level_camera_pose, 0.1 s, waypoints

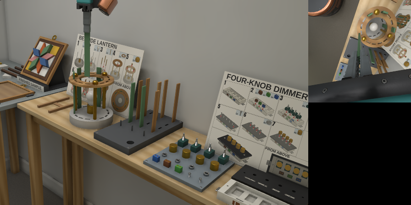R -226 222 1258, 0 100 0, 6 0 100, 5. Camera 619, 3 36 93, 100 -7 0
R443556565500600500506500600005

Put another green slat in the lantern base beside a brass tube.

R443559566500600500506500600000
